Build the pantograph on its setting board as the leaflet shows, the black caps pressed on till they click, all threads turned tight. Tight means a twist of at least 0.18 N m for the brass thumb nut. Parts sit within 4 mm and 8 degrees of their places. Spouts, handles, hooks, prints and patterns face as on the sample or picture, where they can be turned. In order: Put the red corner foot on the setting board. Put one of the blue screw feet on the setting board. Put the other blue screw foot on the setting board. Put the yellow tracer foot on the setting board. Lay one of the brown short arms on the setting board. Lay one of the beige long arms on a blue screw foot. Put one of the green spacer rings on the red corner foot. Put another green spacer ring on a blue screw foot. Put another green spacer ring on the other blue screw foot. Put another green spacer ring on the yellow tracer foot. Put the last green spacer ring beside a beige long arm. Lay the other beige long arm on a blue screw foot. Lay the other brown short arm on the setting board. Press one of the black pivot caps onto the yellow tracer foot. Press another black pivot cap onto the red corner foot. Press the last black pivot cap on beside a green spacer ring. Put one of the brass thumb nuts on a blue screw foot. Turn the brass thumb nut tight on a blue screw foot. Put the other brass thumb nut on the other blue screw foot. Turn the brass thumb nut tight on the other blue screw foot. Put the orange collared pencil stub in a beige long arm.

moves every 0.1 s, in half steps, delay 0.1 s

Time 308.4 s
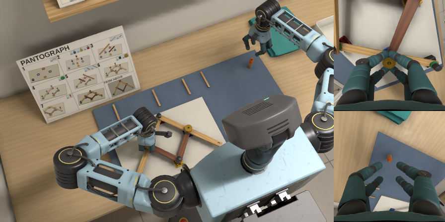C564 R586816474500600499573499431028t519478631i519523631m481523631r481477631e630755412 L477835377500600500479500402000t519505631i519491631m481494631r481507631e430748325

L499498497500560500500
hold
hold
hold
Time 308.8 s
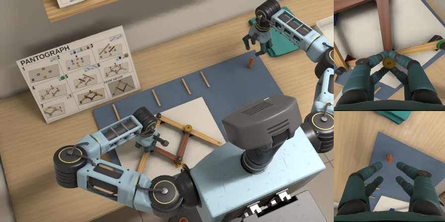C564 R586816474500600499573499431028t519478631i519523631m481523631r481477631e630755412 L477835377500600500446500416000t519505631i519491631m481494631r481507631e430747326

hold
L501498498500496500500r500490495e502496505
L501498498500492500500t499499499i500505497m500504497r500495497e502496505
L501498498500486500500t499507500i500497499m500496499r500504499e502496505
L501500498500474500500t499512500i500492500m500490500r500510500
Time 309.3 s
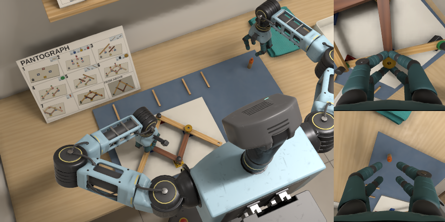C564 R586816474500600499573499431028t519478631i519523631m481523631r481477631e630755412 L477835377500600500448500415000t519506631i519491631m481493631r481507631e430747326

L501498498500438500500t499512500i500491500m500489500r500511500
L499498497500400500500t500511501i500491501m500489501r500510500
L500500496500372500500t500505500i500495500m500494500r500505500
L500500496500360500500t500501500i500498500m500498500r500501500e501510498
